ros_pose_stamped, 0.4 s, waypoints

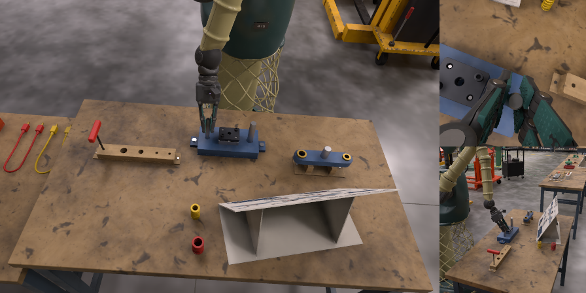R 609 -257 968, 53 -4 -85, -7 -100 0, 15. Camera 1292 -349 1744, -60 12 -79, 13 99 6
pose: {position: {x: 0.6093, y: -0.2567, z: 0.9675}, orientation: {x: 0.961, y: -0.034, z: 0.275, w: 0.011}}
gripper: {position: 0.0149}

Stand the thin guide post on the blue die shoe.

pose: {position: {x: 0.6087, y: -0.2567, z: 0.9628}, orientation: {x: 0.961, y: -0.031, z: 0.275, w: 0.011}}
gripper: {position: 0.0002}
